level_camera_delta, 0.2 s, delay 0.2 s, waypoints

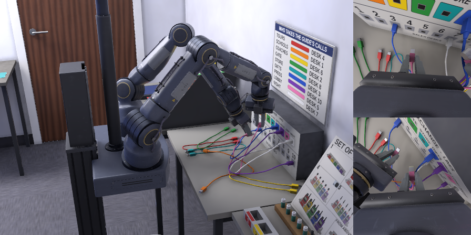R 325 755 1620, 8 98 19, 92 0 -39, 14. L 290 836 1706, 45 87 19, 37 1 -93, 14. Base. Camera 938, -1 40 91, 100 3 0

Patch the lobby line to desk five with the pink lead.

R523498459499559500486 L554517494499517500486 B500500500
